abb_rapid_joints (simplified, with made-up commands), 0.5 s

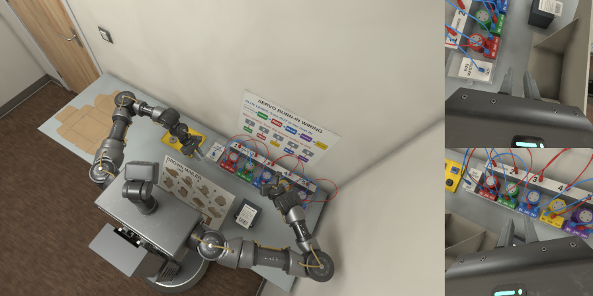R joints 101 74 -93 132 -62 -6 113, 478 -338 253, 47 33 -82, 57 -82 0, 21. L joints 88 33 -84 122 -58 1 90, 439 40 225, 0 -59 -81, -100 0 0, 21. Torso joints 759. Base. Camera -38 -296 1404, 44 20 -88, 51 -86 6
T_ROB_R: MoveAbsJ [101.5,74.1,-93.1,131.6,-61.5,-6.1,112.5], v10, fine, tool0;
T_ROB_R: g_MoveTo 20.8;
T_ROB_L: MoveAbsJ [88.0,33.0,-84.5,122.5,-58.3,1.1,90.0], v10, fine, tool0;
T_ROB_L: g_MoveTo 20.8;
Set_torso [759.3];
Set_base [0.0,0.0,0.0];

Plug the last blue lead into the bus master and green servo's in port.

Stop;
